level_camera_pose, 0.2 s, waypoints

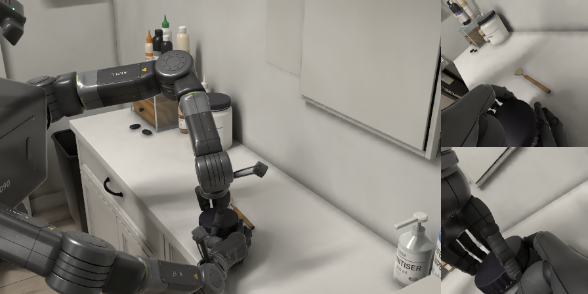R -9 765 1125, -31 20 93, 94 -8 34, 96, tips 14 -12 123, 21 105 124, 5 99 126, -12 99 122, -28 104 102. L -1 728 1121, 9 100 2, 14 1 -99, 83, tips -12 0 120, 25 -96 125, 5 -101 125, -15 -98 122, -28 -90 109. Camera 811, 0 43 90, 100 1 0
R498691531469520593594492534096t500500500i500500500m500500500r500500500l500500500 L500682530509600502514501401083t500500500i500500500m500500500r500500500l500500500

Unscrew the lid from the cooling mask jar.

R499692533477520595596490526084t502556499i499474504m500484499r501490501 L500683529509600503531500405069t542446499i491533498m494525498r500510501l502499499
